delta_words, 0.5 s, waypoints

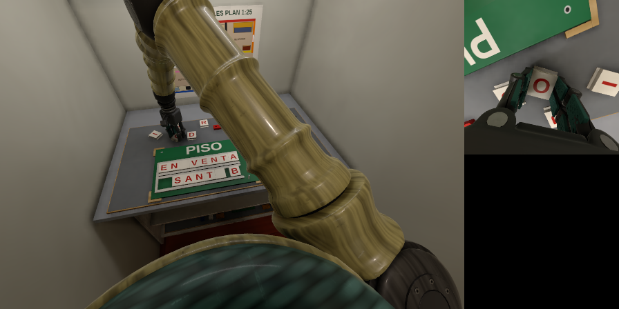R -280 611 685, 0 100 0, -89 0 46, 44. Head -25 48. Camera 648, 0 74 67, 100 0 0

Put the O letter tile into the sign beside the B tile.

R right 46 up 44 near 27 ccw 5 close 4
